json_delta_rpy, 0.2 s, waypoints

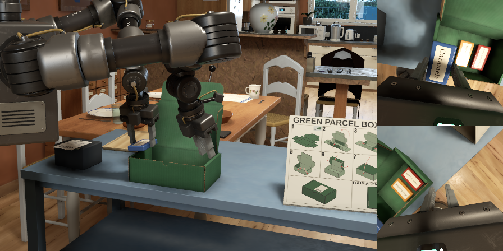R 542 -119 940, 41 11 -91, 25 -97 -1, 26. L 432 106 925, 17 19 -97, 71 -70 -1, 56. Base. Camera -59 -1321 1314, 40 89 -22, 91 -41 2

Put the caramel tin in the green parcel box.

{"right": {"position": {"x": 0.6, "y": 0.8, "z": -0.4}, "rotation": {"roll": -0.1, "pitch": 0.0, "yaw": 0.0}}, "left": {"position": {"x": 42.9, "y": 5.6, "z": -100.2}, "rotation": {"roll": -0.2, "pitch": -0.3, "yaw": 0.1}, "grip": 0.36}, "base": {"forward": 0.5, "left": 0.0, "turn_left": 0.0}}
